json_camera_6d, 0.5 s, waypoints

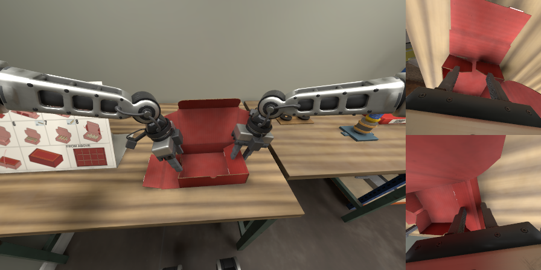R 128 74 480, -24 74 63, 97 12 22, 34. L -80 81 454, 26 70 66, -8 -67 74, 62. Base. Head -6 42. Camera 427, 0 -75 -67
{"right": {"position": [0.128, 0.074, 0.480], "rotation": [-0.085, -0.666, 0.741, 0.968, 0.122, 0.221], "gripper": 0.034}, "left": {"position": [-0.080, 0.081, 0.454], "rotation": [-0.961, 0.249, 0.119, -0.082, -0.670, 0.737], "gripper": 0.062}, "base": [0.000, 0.000, 0.000], "head": [-0.113, 0.732]}

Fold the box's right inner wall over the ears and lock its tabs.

{"right": {"position": [0.134, 0.091, 0.497], "rotation": [-0.085, -0.665, 0.742, 0.996, -0.050, 0.069], "gripper": 0.028}, "left": {"position": [-0.081, 0.088, 0.458], "rotation": [-0.963, 0.244, 0.112, -0.082, -0.664, 0.744], "gripper": 0.062}, "base": [0.000, 0.000, 0.000], "head": [-0.112, 0.731]}
